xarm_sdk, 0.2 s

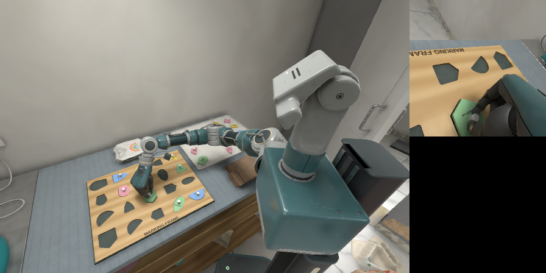R 529 -170 34, -10 2 -99, 30 95 -1, 1, tips 15 35 124, 16 58 126, 7 44 64, -10 42 58, -22 42 52. Base. Camera 246 315 735, 6 -80 -60, -100 -9 2
arm.set_servo_cartesian([528.8, -170.4, 34.1, -179.5, -6.1, 162.7])
arm.set_gripper_position(12)
arm.move_thumb(15.1, 34.7, 124.4)
arm.move_index(15.7, 57.9, 125.8)
arm.move_middle(6.5, 44.1, 64.2)
arm.move_ring(-10.4, 41.9, 57.6)
arm.move_little(-21.5, 41.6, 52.3)
base.move(0.0, 0.0, 0.0)

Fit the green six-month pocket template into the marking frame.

arm.set_servo_cartesian([526.4, -170.3, 29.7, -180.7, 0.1, 162.7])
arm.set_gripper_position(2)
arm.move_thumb(15.9, 42.3, 121.9)
arm.move_index(16.8, 50.3, 123.4)
arm.move_middle(6.4, 44.0, 64.0)
arm.move_ring(-10.1, 41.8, 57.7)
arm.move_little(-21.2, 41.6, 52.2)
